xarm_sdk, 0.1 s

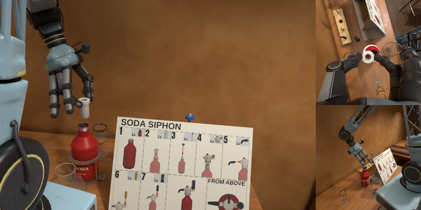R 487 98 296, -5 -45 -89, -100 8 1, 29, tips 0 -28 176, 30 98 176, 0 24 178, -30 102 174. Camera -153 -309 632, 88 22 -43, 27 -96 7
arm.set_servo_cartesian([487.0, 98.4, 295.6, 179.4, -26.8, -94.6])
arm.set_gripper_position(163)
arm.move_thumb(0.0, -28.4, 175.5)
arm.move_index(30.3, 98.0, 175.5)
arm.move_middle(0.0, 24.1, 177.8)
arm.move_ring(-30.3, 101.9, 174.0)

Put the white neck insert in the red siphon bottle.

arm.set_servo_cartesian([470.1, 93.4, 293.1, 179.4, -26.8, -94.6])
arm.set_gripper_position(82)
arm.move_thumb(0.0, -17.3, 172.5)
arm.move_middle(0.0, 6.9, 171.6)
arm.move_ring(-30.3, 107.9, 169.6)
